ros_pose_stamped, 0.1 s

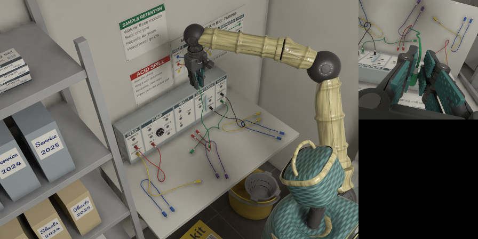R 728 -129 542, 1 0 -100, 15 99 0, 13. Base. Camera -166 687 1539, 56 -44 -71, -67 -74 -7
pose: {position: {x: 0.7282, y: -0.1292, z: 0.5423}, orientation: {x: 0.074, y: 0.997, z: -0.001, w: 0.005}}
gripper: {position: 0.0132}
base: {forward: 0.0000, left: 0.0000, turn_left: 0.000}

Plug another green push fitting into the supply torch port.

pose: {position: {x: 0.7319, y: -0.1185, z: 0.5401}, orientation: {x: -0.009, y: 1.000, z: -0.001, w: 0.005}}
gripper: {position: 0.0000}
base: {forward: 0.0001, left: 0.0000, turn_left: 0.000}
